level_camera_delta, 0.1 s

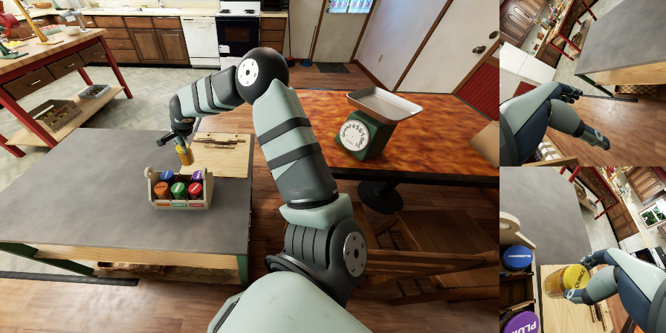R -257 453 505, 1 100 0, -61 1 79, 43, tips 13 11 105, 20 66 105, 5 67 105, -8 35 48. L -544 357 -79, 0 100 0, 77 0 -64, 81, tips 13 10 103, 18 -89 104, 3 -89 105, -11 -90 102. Base. Head -50 48. Camera 640, 0 74 67, 100 0 0

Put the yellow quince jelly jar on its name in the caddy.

R493489454499501499485t502527494i499487498m500485496r500500500 L500500500500500500500 B500500500
